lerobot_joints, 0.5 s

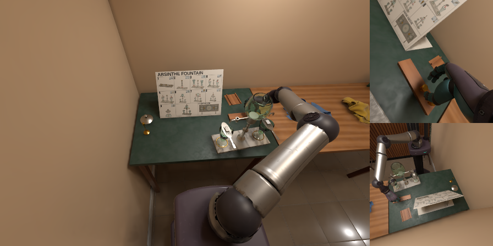R joints 56 76 44 50 -8 49 -72, 643 -330 75, 0 0 -100, 87 50 0, 32, tips 15 23 125, 24 71 126, 6 70 125, -10 40 67, -21 39 60. Torso joints 777. Base. Camera 17 145 795, 61 -5 -79, -8 -100 0
{"j1.pos": 56.3, "j2.pos": 75.9, "j3.pos": 43.7, "j4.pos": 50.2, "j5.pos": -8.0, "j6.pos": 49.1, "j7.pos": -72.3, "grip.pos": 33, "thumb_x.pos": 15.0, "thumb_y.pos": 23.5, "thumb_z.pos": 124.6, "index_x.pos": 23.6, "index_y.pos": 70.6, "index_z.pos": 125.6, "middle_x.pos": 6.3, "middle_y.pos": 70.3, "middle_z.pos": 125.3, "ring_x.pos": -10.0, "ring_y.pos": 40.3, "ring_z.pos": 66.5, "little_x.pos": -21.0, "little_y.pos": 38.8, "little_z.pos": 59.6, "t1.pos": 776.9, "forward.pos": 0.0, "left.pos": 0.0, "turn_left.pos": 0.0}

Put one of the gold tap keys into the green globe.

{"j1.pos": 56.1, "j2.pos": 78.7, "j3.pos": 43.5, "j4.pos": 49.6, "j5.pos": -8.1, "j6.pos": 47.2, "j7.pos": -73.8, "grip.pos": 33, "thumb_x.pos": 14.9, "thumb_y.pos": 23.6, "thumb_z.pos": 124.6, "index_x.pos": 23.5, "index_y.pos": 70.6, "index_z.pos": 125.2, "middle_x.pos": 6.3, "middle_y.pos": 70.1, "middle_z.pos": 125.4, "ring_x.pos": -10.1, "ring_y.pos": 40.0, "ring_z.pos": 66.2, "little_x.pos": -20.8, "little_y.pos": 38.6, "little_z.pos": 59.6, "t1.pos": 776.9, "forward.pos": -0.2, "left.pos": 0.2, "turn_left.pos": 0.0}
